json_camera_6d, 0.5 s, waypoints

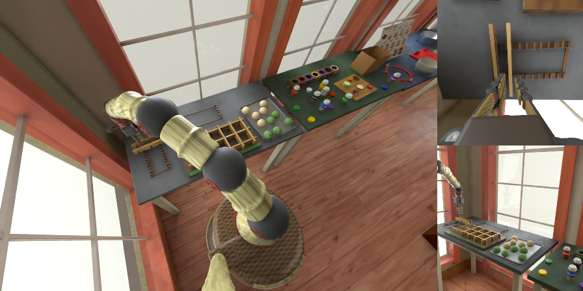R -465 -25 957, -1 50 87, 47 77 -44, 23. Base. Camera 1726, 1 -50 -87
{"arm": {"position": [-0.465, -0.025, 0.957], "rotation": [0.883, -0.402, 0.240, 0.469, 0.766, -0.439], "gripper": 0.023}, "base": [0.000, 0.000, 0.000]}

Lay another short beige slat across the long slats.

{"arm": {"position": [-0.466, 0.009, 1.014], "rotation": [0.883, -0.403, 0.240, 0.469, 0.766, -0.439], "gripper": 0.023}, "base": [0.000, 0.000, 0.000]}
